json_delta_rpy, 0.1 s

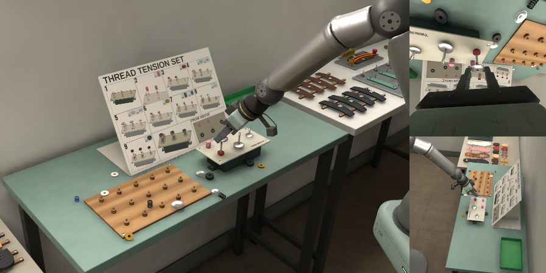R 504 -354 968, 46 -36 -81, 61 79 0, 33. Base. Camera 745 866 1685, -13 -85 -50, -99 13 4

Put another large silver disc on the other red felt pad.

{"arm": {"position": {"x": 0.0, "y": 0.0, "z": -2.6}, "grip": 0.26}}
